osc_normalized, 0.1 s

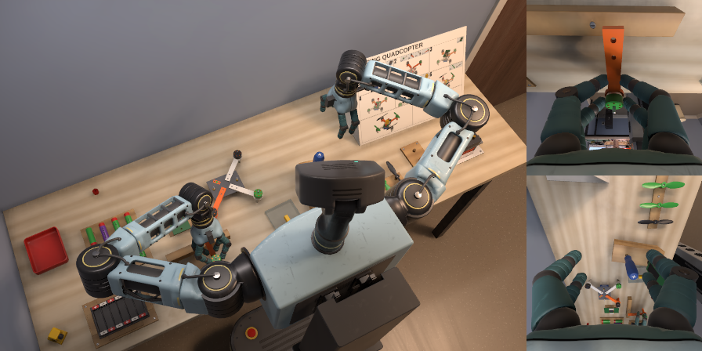R 423 -281 269, 0 0 -100, -100 1 0, 85, tips 19 -51 131, 19 50 131, -19 51 131, -19 -50 131. L 271 185 81, -39 0 -92, -1 -100 0, 10, tips 19 13 130, 19 -14 131, -19 -19 131, -19 19 131. Base. Camera -225 320 1477, 42 -24 -88, -44 -90 3

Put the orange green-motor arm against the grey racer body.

[0.000, 0.000, 0.000, 0.000, 0.000, 0.000, -0.53, 0.000, 0.000, 0.000, 0.000, 0.000, 0.000, 0.000, 0.000, 0.000, 0.000, 0.000, 0.000, 0.015, -0.002, 0.070, -0.001, -0.002, -0.146, 1.00, 0.000, 0.000, 0.000, 0.000, 0.000, 0.000, 0.000, 0.000, 0.000, 0.000, 0.000, 0.000, 0.000, 0.000, 0.000]
